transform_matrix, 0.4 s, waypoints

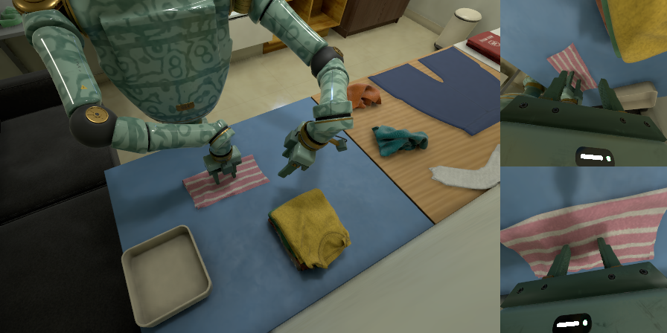R 355 61 19, 6 1 -100, -9 100 0, 51. L 471 209 188, -20 -29 -94, 82 -57 0, 59. Base. Camera 795 -32 746, -52 22 -83, 36 93 2
right matrix: -0.994 -0.094 0.056 0.355 -0.093 0.996 0.007 0.061 -0.056 0.002 -0.998 0.019; gripper: 0.051
left matrix: 0.533 0.823 -0.199 0.471 0.770 -0.569 -0.290 0.209 -0.352 0.001 -0.936 0.188; gripper: 0.059
base: 0.000 0.000 0.000

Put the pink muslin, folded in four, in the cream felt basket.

right matrix: -0.994 -0.094 0.056 0.355 -0.093 0.996 0.008 0.061 -0.056 0.002 -0.998 0.014; gripper: 0.046
